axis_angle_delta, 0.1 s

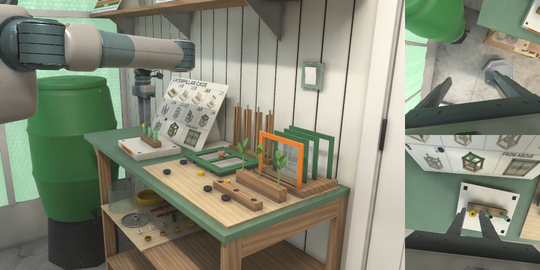R 654 -43 102, 0 0 -100, -43 -90 0, 40. L 397 420 339, 0 0 -100, 0 -100 0, 128. Base. Camera -484 -1012 456, 83 50 -26, 52 -86 0

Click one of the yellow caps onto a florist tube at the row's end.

right position: 0.0 0.0 0.0; rotation: 0.66 0.74 0.11 0.1; gripper: 4.4
left position: 0.0 0.0 0.0; rotation: 0.75 -0.66 0.07 0.1
base: 0.0 0.0 0.0
